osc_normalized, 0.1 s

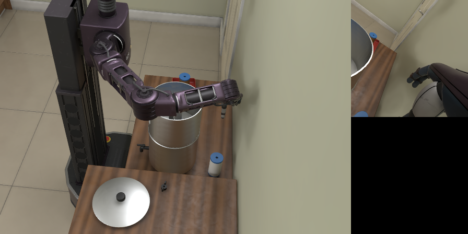R 527 -243 292, 0 0 -100, 26 97 0, 67, tips 12 0 105, 20 79 105, 5 79 105, -8 33 55, -18 33 50. Base. Camera 414 -1299 1368, -4 67 -74, 99 11 4

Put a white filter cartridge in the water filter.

[-0.002, 0.002, -0.040, 0.000, 0.000, 0.000, -0.65, 0.000, 0.000, 0.000, 0.000, 0.000, 0.000, 0.000, 0.000, 0.000, 0.000, 0.000, 0.000, 0.000, 0.000, 0.000, 0.000, 0.000, 0.000]
